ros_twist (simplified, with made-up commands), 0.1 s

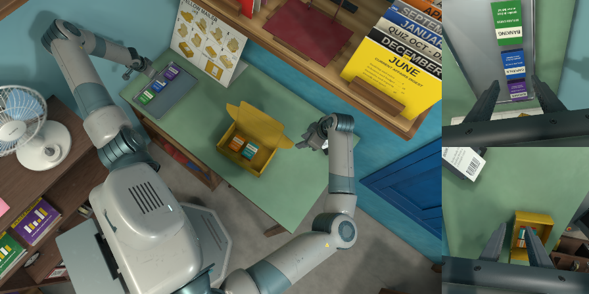R 680 64 255, -11 24 -97, -91 -41 0, 40. L 329 767 93, 32 12 -94, -35 94 0, 68. Base. Camera 166 -136 1369, 18 30 -94, 86 -52 0

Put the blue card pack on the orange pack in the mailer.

right_twist: {linear: {x: 0.000, y: 0.000, z: 0.000}, angular: {x: 0.00, y: 0.00, z: 0.00}}
right_gripper: {position: 0.040}
left_twist: {linear: {x: -0.004, y: 0.003, z: -0.175}, angular: {x: -0.01, y: 0.00, z: -0.05}}
left_gripper: {position: 0.068}
cmd_vel: {linear: {x: 0.000, y: 0.000}, angular: {z: 0.00}}
